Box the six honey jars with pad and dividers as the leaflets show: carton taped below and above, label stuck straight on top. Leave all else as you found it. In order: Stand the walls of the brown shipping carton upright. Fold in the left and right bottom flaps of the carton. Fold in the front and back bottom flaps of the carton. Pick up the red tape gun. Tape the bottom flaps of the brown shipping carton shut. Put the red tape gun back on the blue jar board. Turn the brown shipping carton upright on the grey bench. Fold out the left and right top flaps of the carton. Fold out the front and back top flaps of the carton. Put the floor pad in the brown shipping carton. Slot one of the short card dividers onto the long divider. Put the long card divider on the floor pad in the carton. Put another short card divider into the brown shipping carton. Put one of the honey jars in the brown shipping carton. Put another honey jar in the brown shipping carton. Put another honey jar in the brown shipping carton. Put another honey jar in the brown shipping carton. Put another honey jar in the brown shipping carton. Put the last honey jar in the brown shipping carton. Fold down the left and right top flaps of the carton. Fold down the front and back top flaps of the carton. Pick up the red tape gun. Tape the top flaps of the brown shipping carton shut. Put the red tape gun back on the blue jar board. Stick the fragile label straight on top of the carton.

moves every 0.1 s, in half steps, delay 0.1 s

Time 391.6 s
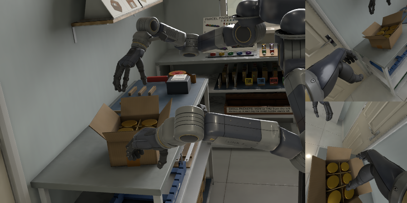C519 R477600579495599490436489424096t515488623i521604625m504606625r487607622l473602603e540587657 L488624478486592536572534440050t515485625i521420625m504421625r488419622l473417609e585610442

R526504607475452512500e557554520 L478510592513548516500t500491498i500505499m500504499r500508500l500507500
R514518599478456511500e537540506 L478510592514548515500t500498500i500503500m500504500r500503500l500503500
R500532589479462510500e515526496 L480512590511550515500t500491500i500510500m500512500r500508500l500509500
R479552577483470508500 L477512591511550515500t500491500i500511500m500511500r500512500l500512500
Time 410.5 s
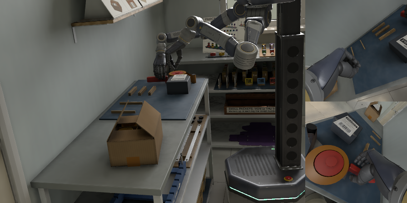C519 R505657798501600500481500402044t515517624i521576625m504576625r487578622l472579610e581602843 L520616693500600500598500478000t512456622i522451625m504449626r488449622l472448609e594597634

hold
hold
Rt500504500i500496500m500496500r500495500l500497500
Rt500505500l500496500
Ri500496500m500496500r500494500
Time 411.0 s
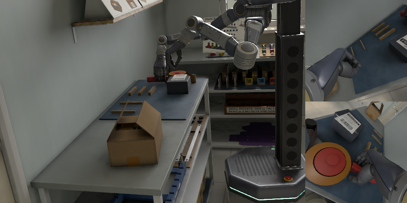C519 R505660798500600501481501402043t515518624i521575625m504575625r487576622l472578610e581603842 L520616693500600500598500478000t512456622i522451625m504449626r488449622l472448609e594597634

Rt500504500i500496500m500496500r500494500l500496500
Ri500496500m500496500r500494500l500496500
Rt500503500i500496500m500496500r500494500l500496500
Rt499503500i500496500m500496500r500494500l500496500
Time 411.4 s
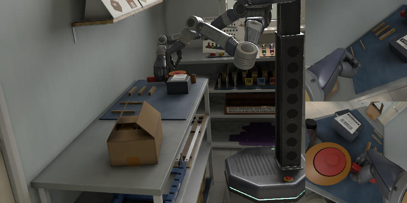C519 R505660798500600501481501402032t516523624i521570625m504570625r487568622l472573610e581603843 L520617693500600500598500478000t512456622i522451625m504449626r488449622l472448609e594597634

Rt499504500i500496500m500496500r500494500l500495500
Rt500504500i500496500m500496500r500499499l500495500
Rt500504500i500496500m500496500l500494500
Rt500504500i500496500m500496500l500494500
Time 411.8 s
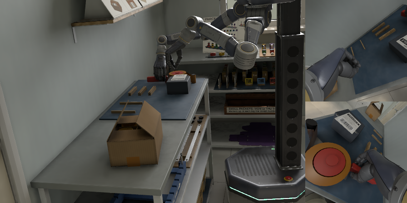C519 R505660798500600501481501402023t515527624i521565625m504565625r487563622l472567610e581603842 L520617693500600500598500478000t512456622i522451625m504449626r488449622l472448609e594597634

Rt500499500i500498500m500495500l500494500
Rt501514496i500493498m500497499r500499500l500497500
Rt503530489i499486495m500494497r500497499
Rt505541480i499481492m500491495r501496499
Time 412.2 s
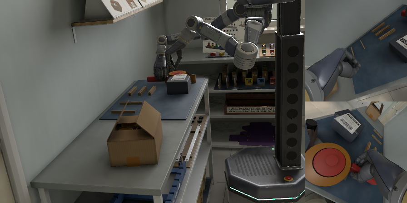C519 R505660798500600501481501402019t515528624i521562625m504562626r487564621l472560610e581603843 L520617693500600500598500478000t512456622i522451625m504449626r488449622l472448609e594597634

Rt505538481r501496499l501498499
Rt505539481i499478491m501488495l501495499
Rt505538481l501496499
hold
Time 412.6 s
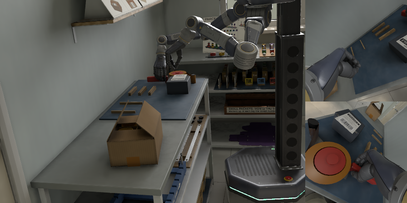C519 R505660798500600501481501402016t516531624i521562625m504562625r488562621l472560609e581603843 L520616693500600500598500478000t512456622i522451625m504449626r488449622l472448609e594597634

hold
R510466492508498517500
R518432484518496534500e538490548
R526420476522494539500e535480548
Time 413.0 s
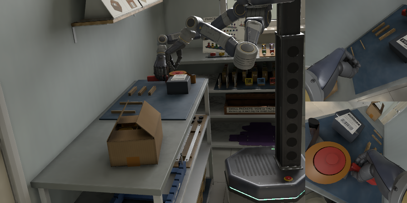C519 R506658797495600503482502402016t516531624i522562625m504561625r488561621l473559609e583603845 L519617693500600500598500478000t512456622i522451625m504449626r488449622l472448609e594597634

R530424470523492537500
R532430464526492537500
R533436462526492537500
R539442461526494537500
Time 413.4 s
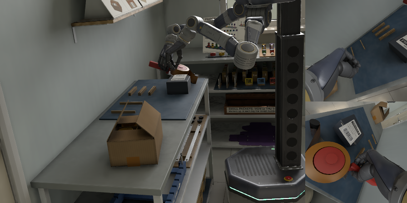C519 R510641792466592520485515402016t517531624i522562625m504561625r488561621l473558609e589598854 L520616693500600500598500478000t512456622i522451625m504449626r488449622l472448609e594597634

R546448461527494535500
R552452463527494535500
R554456464523496537500t502539480l499499500
R556458468520498538500
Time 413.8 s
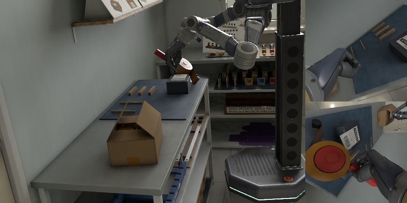C519 R519629784441573534483530406016t518531624i522562625m504561625r488560620l473558609e590594856 L520617693500600500598500478000t512456622i522451625m504449626r488449622l472448609e594597634

R555456472520500535500e479494485
R548444479515502532500t501538481i498476490e472486484
R534434492512500525500
R502434533517496521500t498536482i498474489r500498500
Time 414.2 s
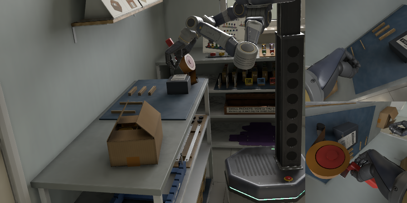C519 R530618778424550542474536411015t519532624i521564626m504561625r488559620l472557609e586593854 L520616693500600500598500478000t512456622i522451625m504449626r488449622l472448609e594597634

R469438573524492521500
R456442593528488519500
R455444595528488519500t496536482i500473488r500498499
R456442593528490519500e574442551
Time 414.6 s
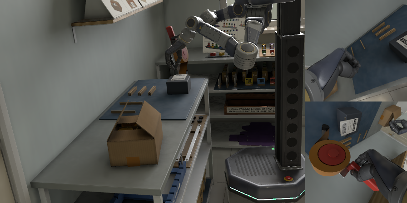C519 R525604790415530544473546416015t520533624i520564626m504561625r488558620l472557609e594584863 L519617693500600500598500478000t512456622i522451625m504449626r488449622l472448609e594597634

R454442592528490519500e576440545
R454442592525488520500t495534482r500499500e575444532
R459446585524488519500e566448524
R477464552517494511500t493534483i503471488r500499500
